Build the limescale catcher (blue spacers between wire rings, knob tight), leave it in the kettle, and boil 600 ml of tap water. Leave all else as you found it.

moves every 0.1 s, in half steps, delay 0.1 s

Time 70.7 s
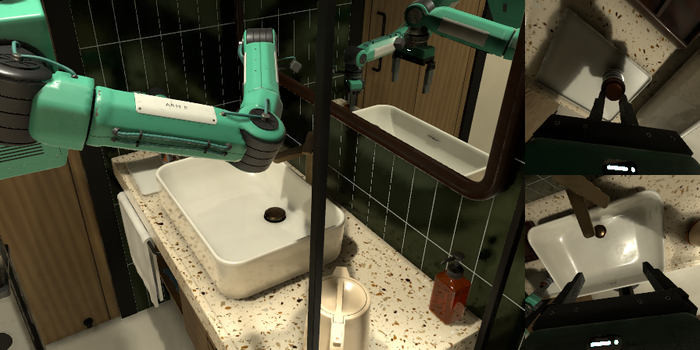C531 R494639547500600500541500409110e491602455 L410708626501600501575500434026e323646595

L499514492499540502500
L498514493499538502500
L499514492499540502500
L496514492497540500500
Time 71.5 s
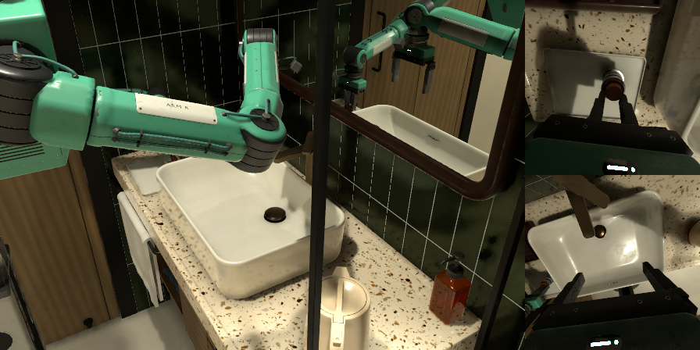C531 R495639547500600500541500409110e491602455 L411708626501600501530501405026e321638603

L495514491497540503500
L496514489497540503500
L495514491497538503500
L495514491500538503500
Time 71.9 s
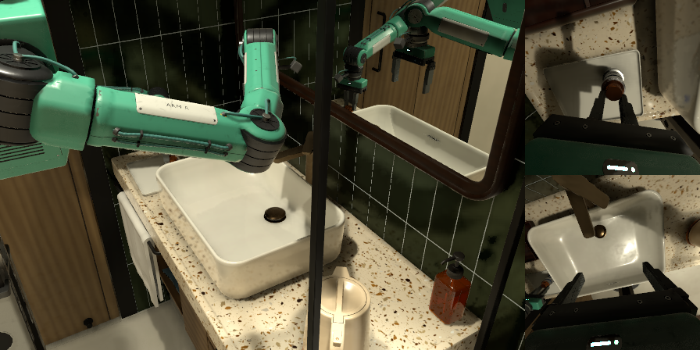C531 R495639547500600500541500409110e491602455 L411708626502600501503501400026e321635607

L493514492500540503500
L493514492499544504500
L492514491499568504500
L493514492499592504500
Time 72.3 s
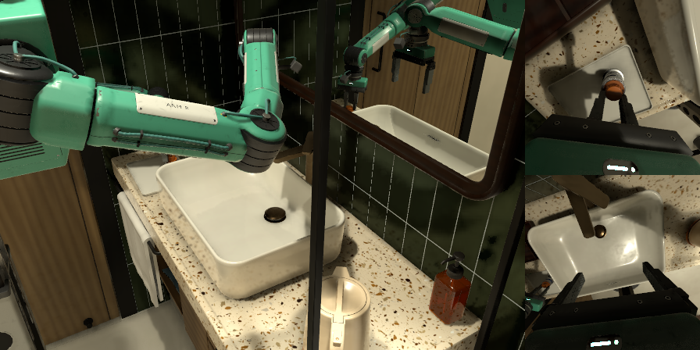C531 R495639547500600500541500409110e491602455 L411708626502600501473502404026e321631611

L492514491499582504500
L492514494499558504500
L491514492501544506500
L489514494501540506500
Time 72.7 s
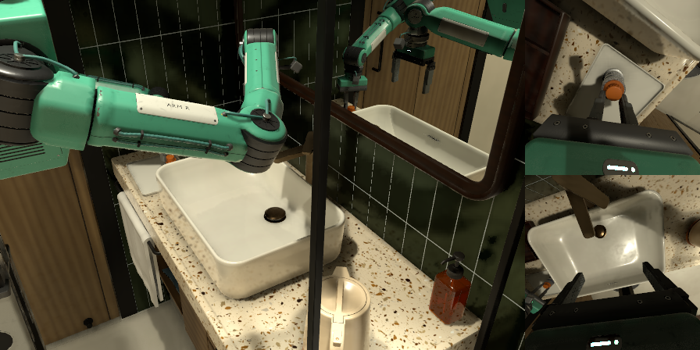C531 R495639547500600500541500409110e491602455 L412709626502600500429502429026e322625615

L489514494500538503500
L491514492500544503500
L491514492502570504500
L491512495502592504500
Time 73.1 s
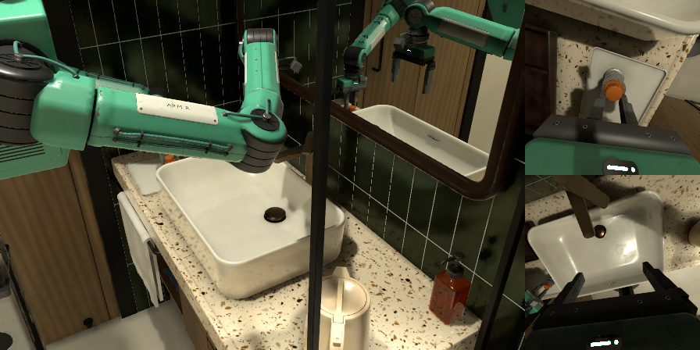C531 R495639547500600500541500409110e491602455 L412709625502600500411502454026e323622618

L491514495502580504500
L493514497502556504500
L491512495502542504500
L488512496502540504500
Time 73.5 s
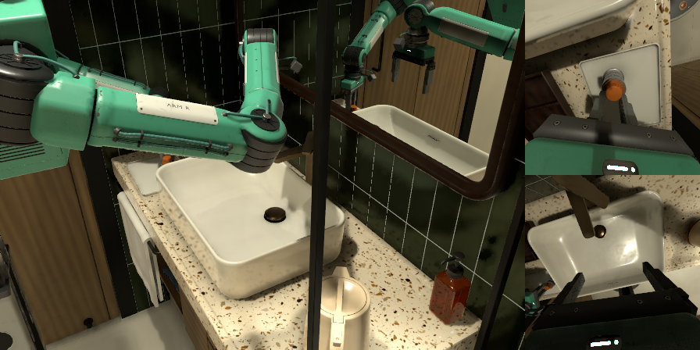C531 R495639547500600500541500409110e491602455 L412709625502600500400502502026e324618621

L490512497503540503500
L490512497503544503500e506504499
L493512497503570503500e509500502
L493512497502596504500
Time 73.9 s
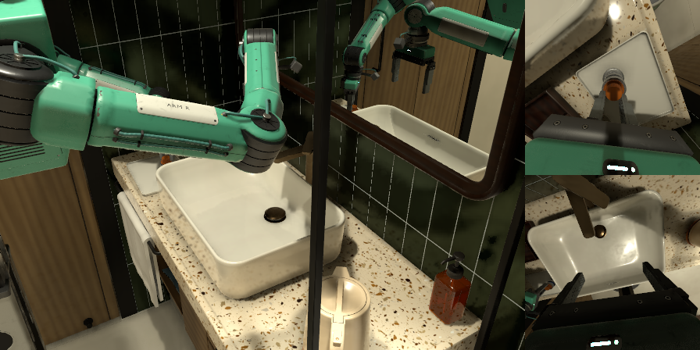C531 R495639547500600500541500409110e491602455 L411709625501600500405501533026e325617622

L491512498502610504500
L491512498502608501500
L492512501502570501500
L492512501503530503500
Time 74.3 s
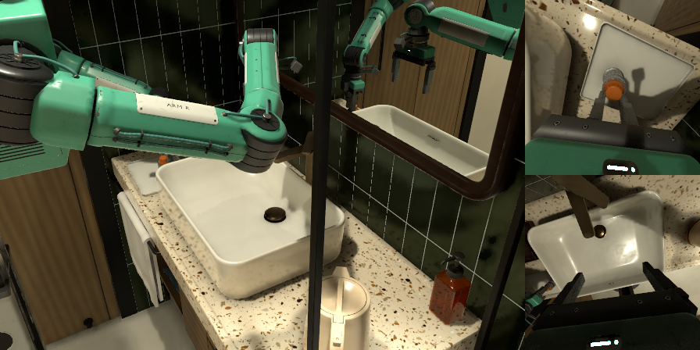C531 R495639547500600500541500409110e491602455 L411709624501600499451501587026e327613625

hold
L493512502
L493510502
L493504502
L493498502502500501518
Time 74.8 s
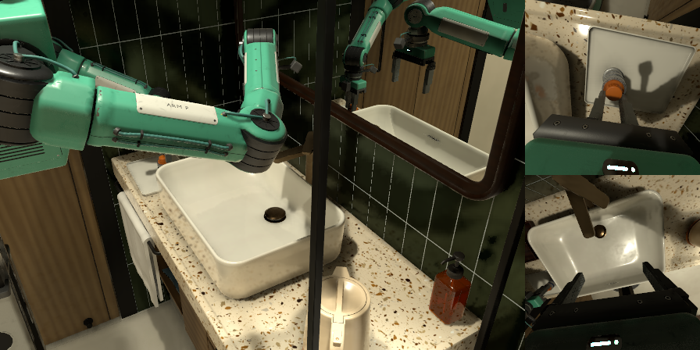C531 R495639547500600500541500409110e491602455 L411709624501600499456501590026e327612625

L494496501
hold
hold
hold
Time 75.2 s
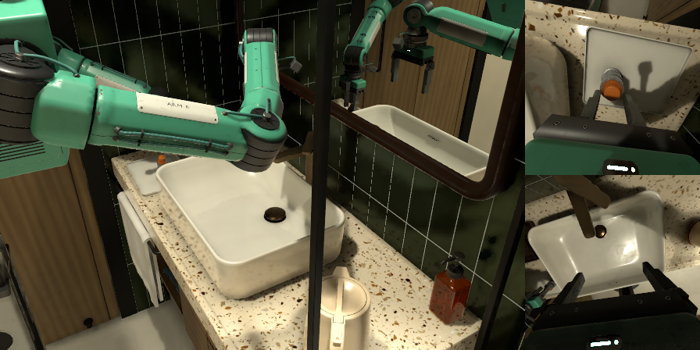C531 R495639547500600500541500409110e491602455 L410709625500600500456500590044e326612625

L500496497
L498496499500494500500
L498496499500456500500
L500496497501412498500
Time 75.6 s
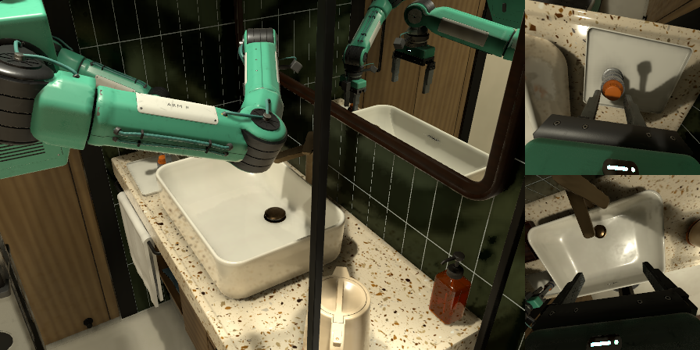C531 R495639547500600500541500409110e491602455 L411708625500600500452500588044e326612625

L498498496501390498500
L498498496501386498500e492530481
L498498496498386499500
L500498497498386499500
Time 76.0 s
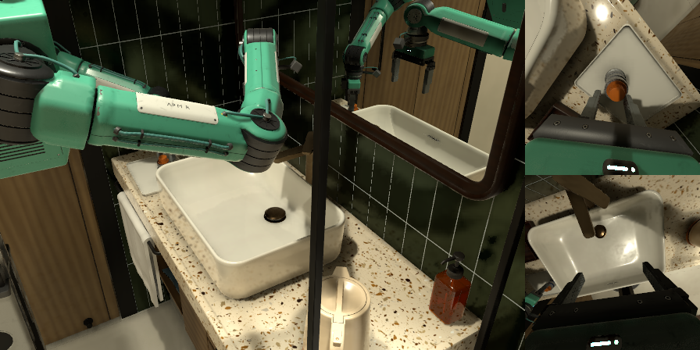C531 R495639547500600500541500409110e491602455 L411708625501600500404501529044e324617622

L498498499500386500500
L498500496500386500500
L500498497501386498500e494542469
L500498497501386498500
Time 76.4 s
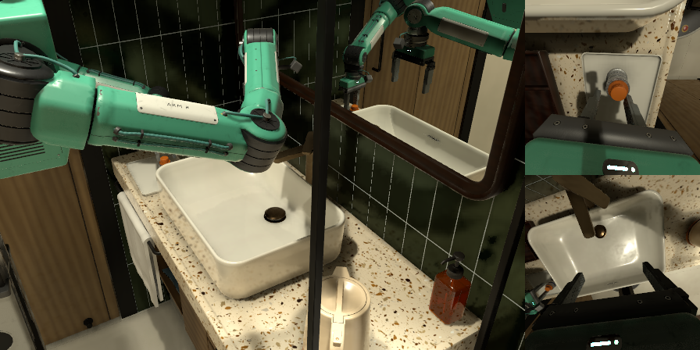C531 R495639547500600500541500409110e491602455 L410708625500600500413500450044e322623617

L498498496500386500500
L498498496500386500500
L500500497501386498500
L500500497501386498500
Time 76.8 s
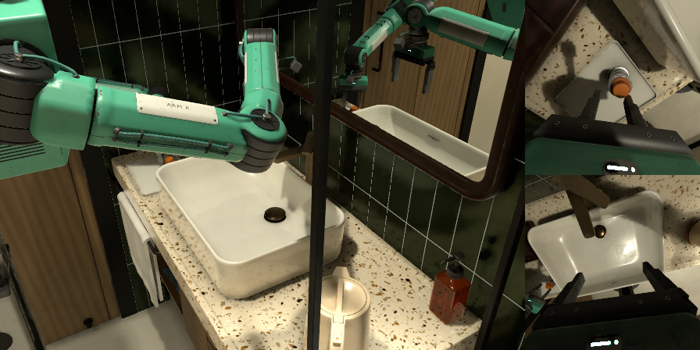C531 R495639547500600500541500409110e491602455 L410708625500600500477500403044e321632610

L500498497500386500500e506554448
L500498497500386500500
L498498496500386500500
L500498497501386498500
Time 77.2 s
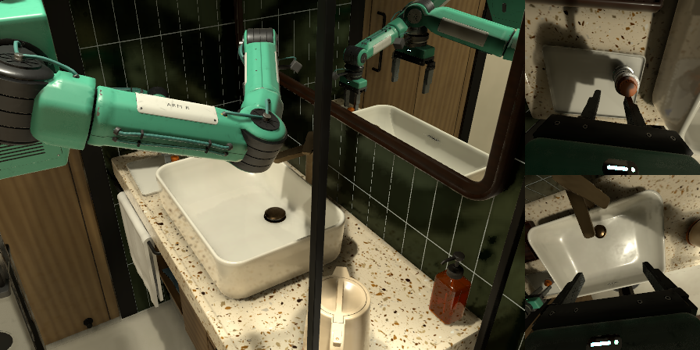C531 R495639547500600500541500409110e491602455 L411708625500600500556500417044e322642599

L500498497501386498500
L498500496500386500500
L498500496500388500500
L501498496501388498500
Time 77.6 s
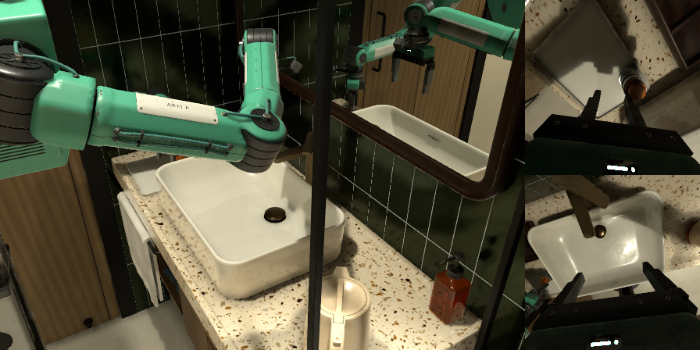C531 R495639547500600500541500409110e491602455 L410708625500600500599500485044e326653585

L501498496501386498500
L501498496500386500500
L500498497500388500500
L501498498500388500500
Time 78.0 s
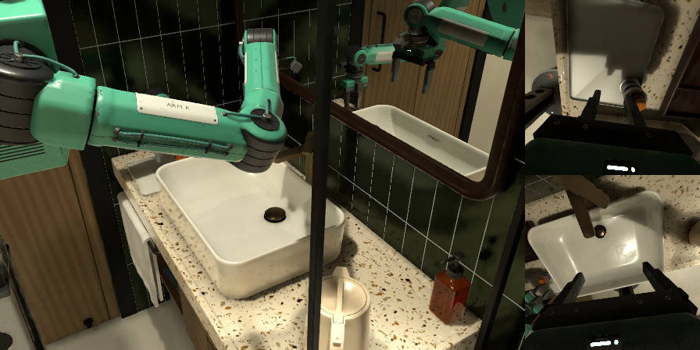C531 R495639547500600500541500409110e491602455 L411708625501600500579500562044e336662569

L501498498502388501500
L500498497502386501500e569520437
L500498497500388500500
L500498497500394500500
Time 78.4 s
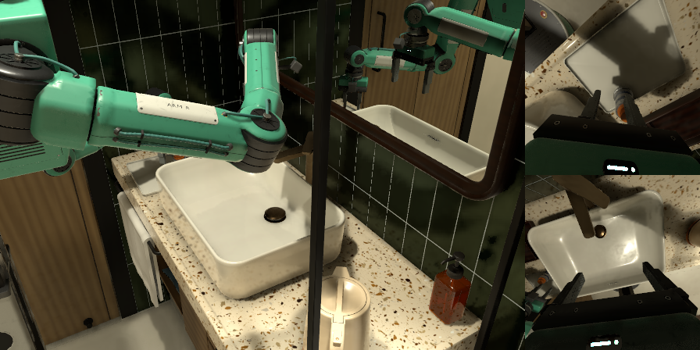C531 R495639547500600500541500409110e491602455 L410708625500600500509500600044e350666556

L501498496502432501500
hold
hold
L497496500
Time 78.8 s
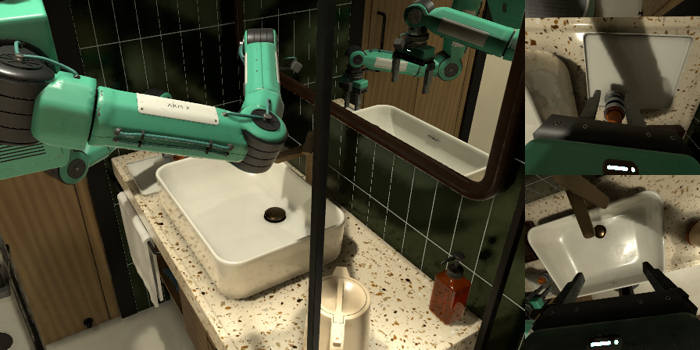C531 R495639547500600500541500409110e491602455 L411708625500600500469500595044e356667550

hold
hold
L500498497500500500475
hold
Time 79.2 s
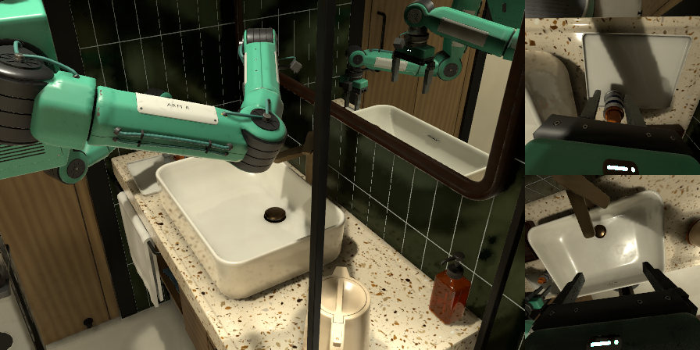C531 R495639547500600500541500409110e491602455 L410708625500600500469500595042e356667551

hold
hold
L500504497
L500516497
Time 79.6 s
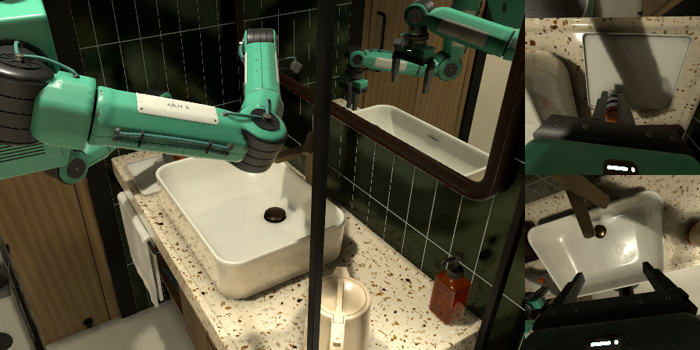C531 R495639547500600500541500409110e491602455 L411709625500600500469500595019e356667551

L500518497501524498500e480500515
L498510499501568498500e452496541
L496500499500600500500e434490560
L497498500500610500500
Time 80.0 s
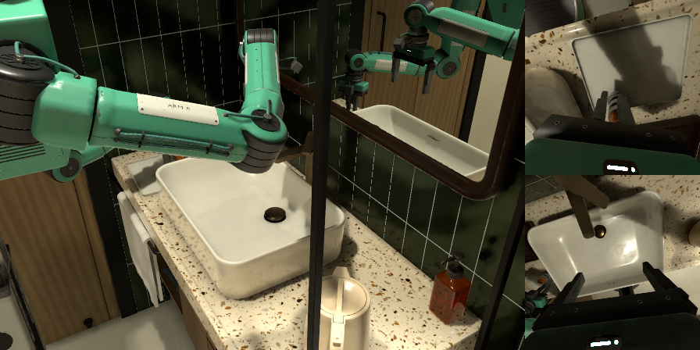C531 R495639547500600500541500409110e491602455 L411711625500600500509500600019e348666557

L498498499500612500500
L498498499500612500500e441474573
L498496499500612500500
L498498499500614500500
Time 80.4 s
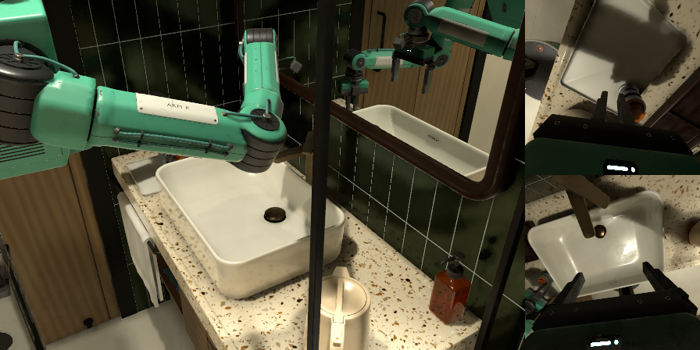C531 R495639547500600500541500409110e491602455 L411711625500600501579500561019e334661571

L498498499500612500500
L498496499500612500500
L498496499500614500500
L498496499500612500500
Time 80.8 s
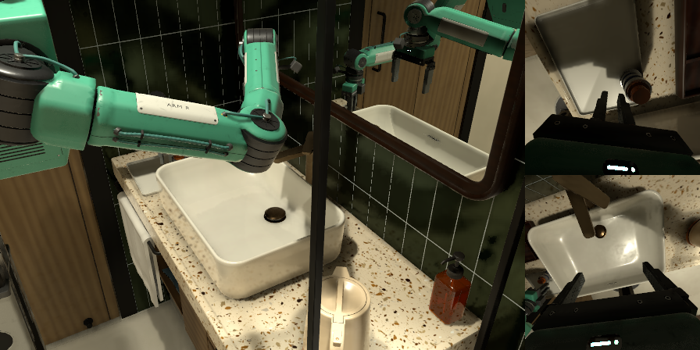C531 R495639547500600500541500409110e491602455 L411711625500600501599500485019e326652586

L498498499499612502500
L498498499499612502500
L498496499500612500500
L498496499500612500500
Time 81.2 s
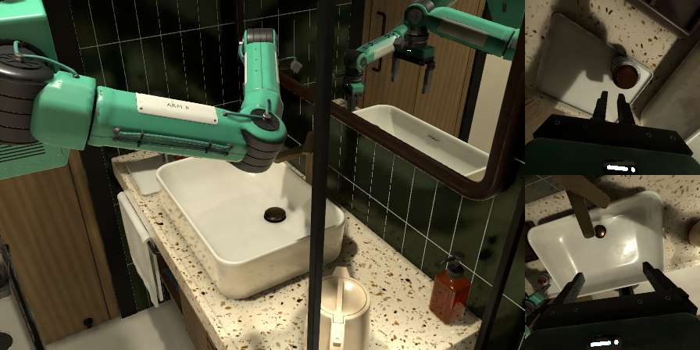C531 R495639547500600500541500409110e491602455 L410712625500600501556500417019e322642599

L501496498500612500500
L500496500499612502500
L498496499499612502500
L498496499500614500500
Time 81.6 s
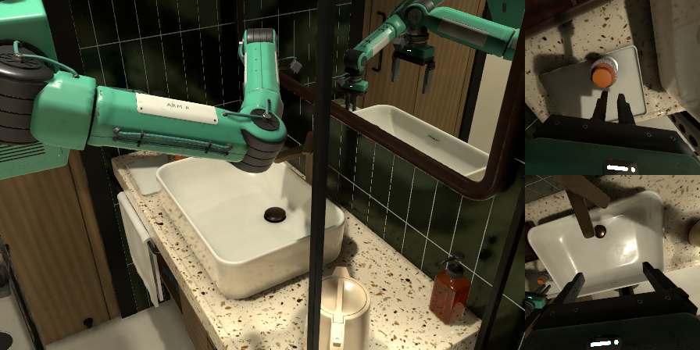C531 R495639547500600500541500409110e491602455 L411711625500600500480500402019e322632610

L500498497500614500500
L500498497500612500500
L500496497500614500500
L498496499502612501500
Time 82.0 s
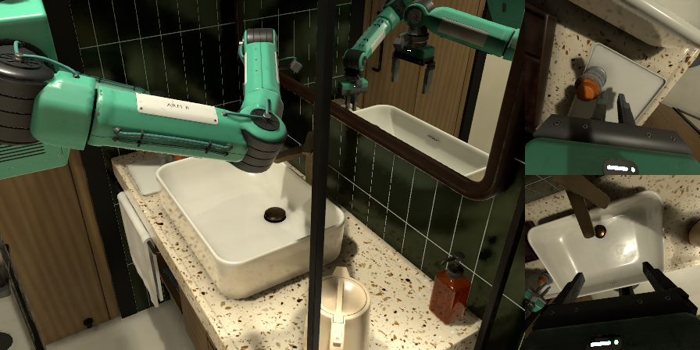C531 R495639547500600500541500409110e491602455 L411712625501600500414500448019e323623618

L498496499502612501500
L500498497500612500500
L498496499500614500500
L498498499502614501500
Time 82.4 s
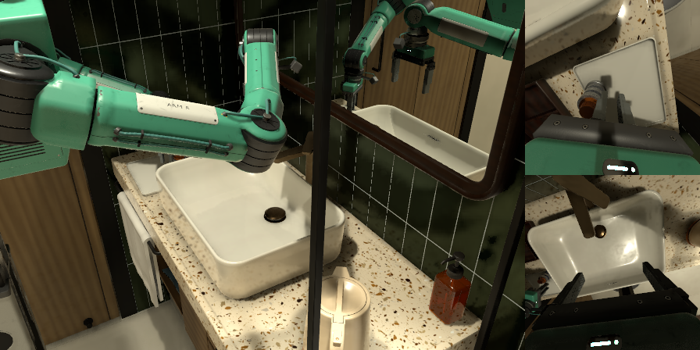C531 R495639547500600500541500409110e491602455 L411711625501600500404501526019e325617622

L500498497502614501500
L500498497500614503500
L498496499499588502500
L500496497500546500500
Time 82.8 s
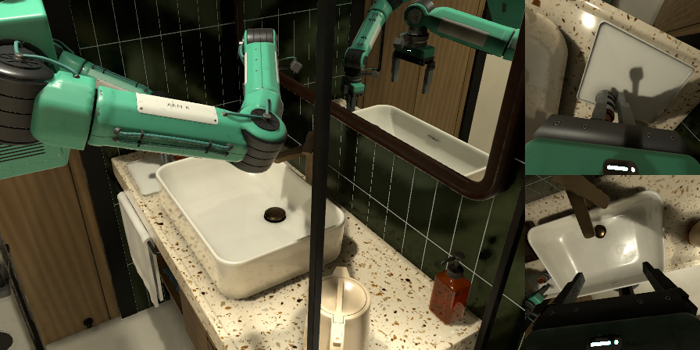C531 R495639547500600500541500409110e491602455 L411712625500600500448500585019e328613625

hold
hold
L498498499
hold
hold
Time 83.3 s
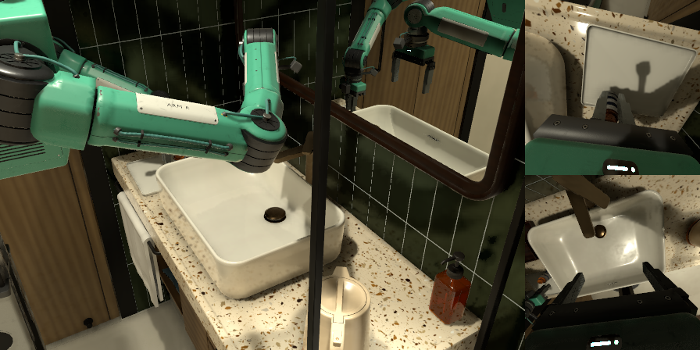C531 R495639547500600500541500409110e491602455 L411712625500600500453500588019e328613625

L498498499
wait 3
L498482499
L500466497500500500511
L500456497
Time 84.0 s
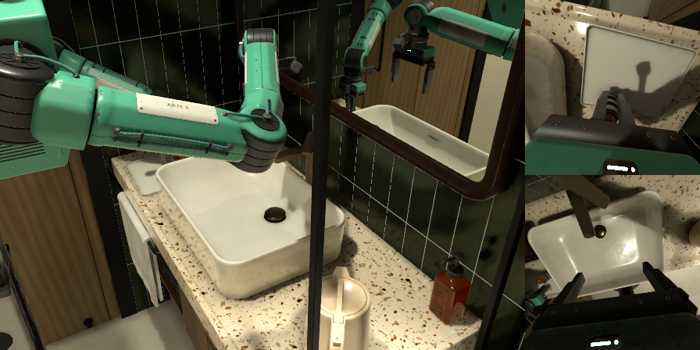C531 R495639547500600500541500409110e491602455 L411710625501600501453500588022e327611626

L498458496500492500514e492488504
L498468499500456500500
L501482498498416499500
L506492499500394497500
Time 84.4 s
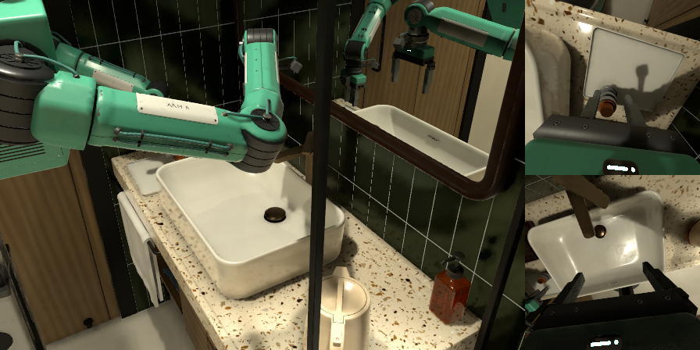C531 R495639547500600500541500409110e491602455 L410703625500600500436500577044e325609627

L506496502500388500500
L507498503500386500500
L511498506500388497500
L512498504500390497500
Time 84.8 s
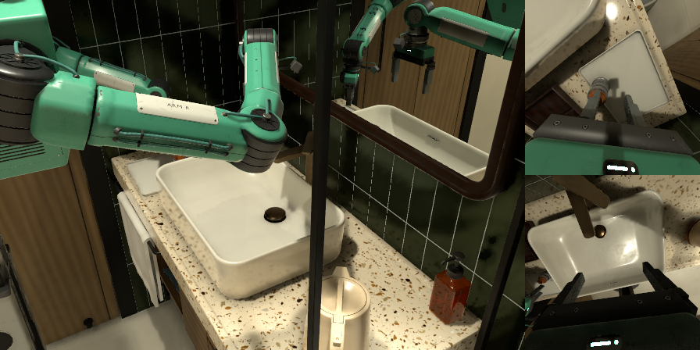C531 R495639547500600500541500409110e491602455 L412702626500600500400500507044e325614624

L513498506500390500500
L513498506500390500500e510546475
L515498507500388500500
L512498507501388498500
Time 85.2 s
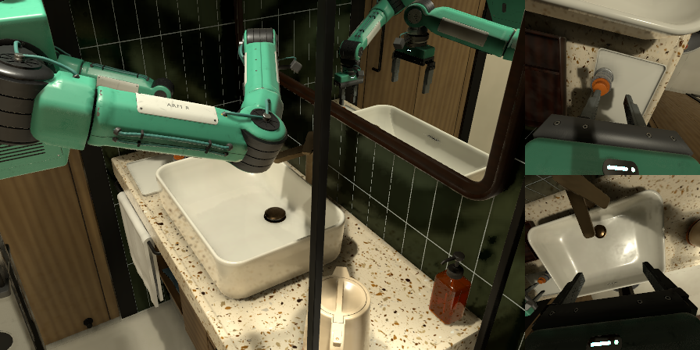C531 R495639547500600500541500409110e491602455 L415702628500600500425500433044e326622619

L512498507501388498500
L511498506500390500500
L512498504500390500500
L510498503501388498500
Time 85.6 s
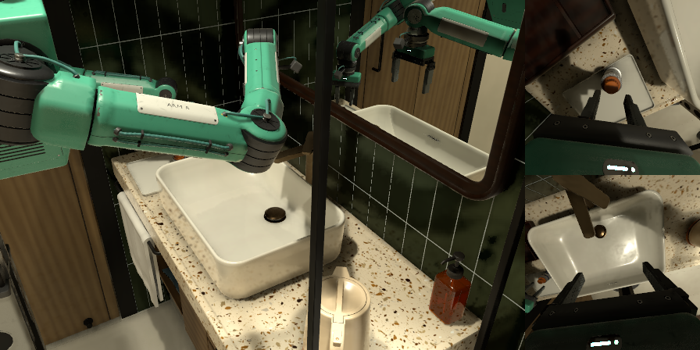C531 R495639547500600500541500409110e491602455 L418702630500600500496500400044e328630614

L509498502501388498500
L507496501500390497500
L504498498498388499500e520550452
L500498497500388500500
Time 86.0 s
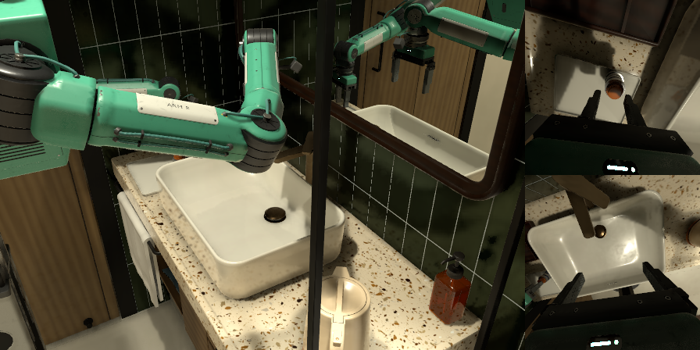C531 R495639547500600500541500409110e491602455 L420702631501600500569499428044e330640605

L498498496500390500500
L500498497500390500500
L500498497500390500500
L500498497500388500500
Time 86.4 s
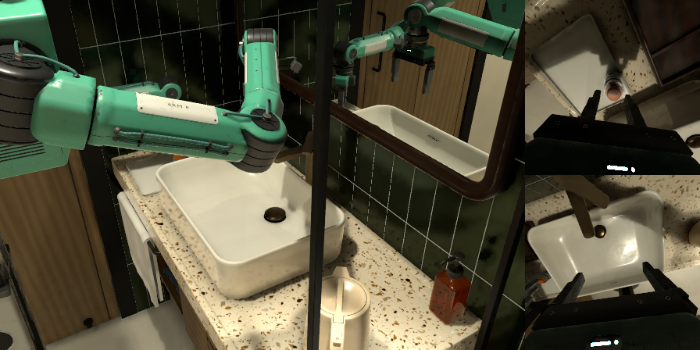C531 R495639547500600500541500409110e491602455 L420702632501600500600499499044e335649594

L500498497503388500500
L501502496503390500500
L501506496500390500500
L498510496500388500500
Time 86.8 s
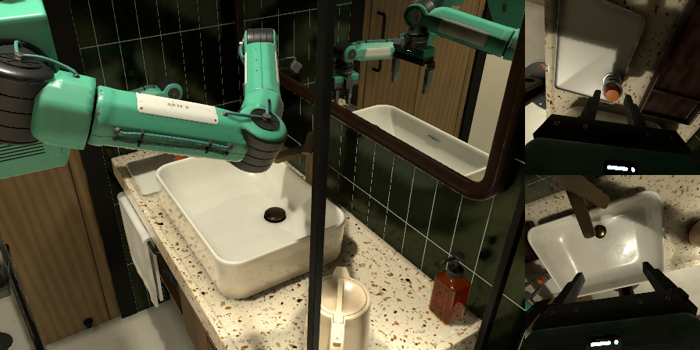C531 R495639547500600500541500409110e491602455 L420703632501600500570499572044e343658581

L500512497500388500500
L500510497500390500500e555524441
L500508497502398501500e554518449
L500510497502434501500e535510466
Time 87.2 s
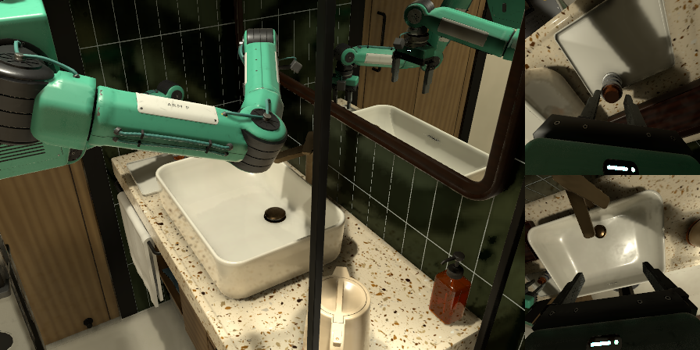C531 R495639547500600500541500409110e491602455 L420705632501600499497501600044e354664568

L500508497
L498504499
hold
hold
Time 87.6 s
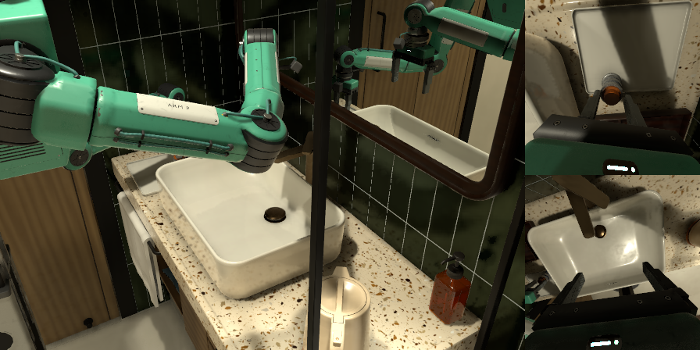C531 R495639547500600500541500409110e491602455 L420707632500600500477500597044e355664566

hold
hold
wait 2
L498498496
hold
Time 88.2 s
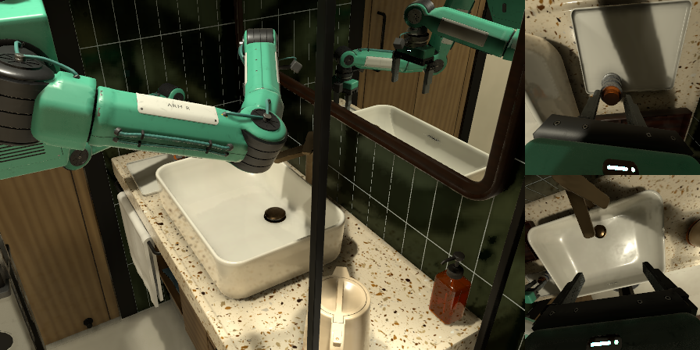C531 R495639547500600500541500409110e491602455 L420707631500600500478500597044e355664566

hold
L500496497
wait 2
L501498496
L502498494
hold
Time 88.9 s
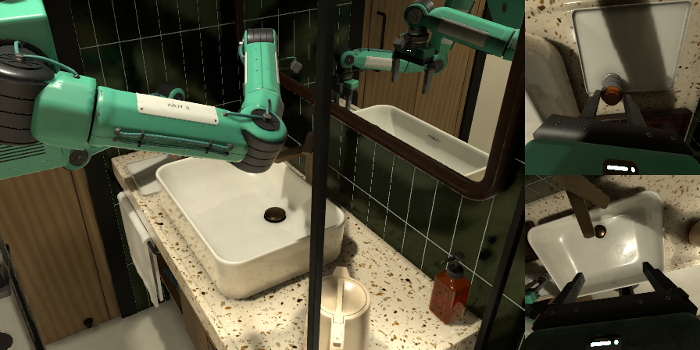C531 R495639547500600500541500409110e491602455 L420707631500600500478500597044e355664566

hold
L498496499500498500475
hold
L500498497
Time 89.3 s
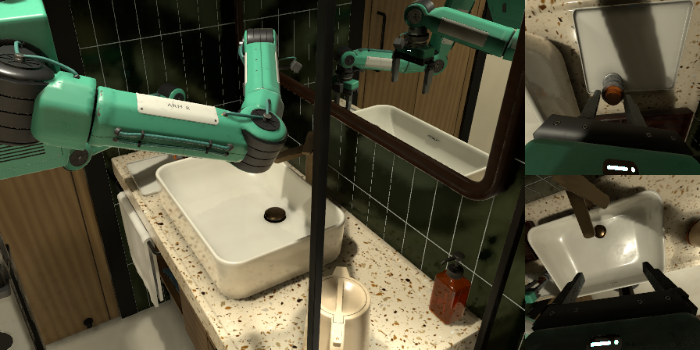C531 R495639547500600500541500409110e491602455 L421707631500600500477500597029e356664566

hold
L500500497
L500510497
L500520497501508498500
L498522496500546500500
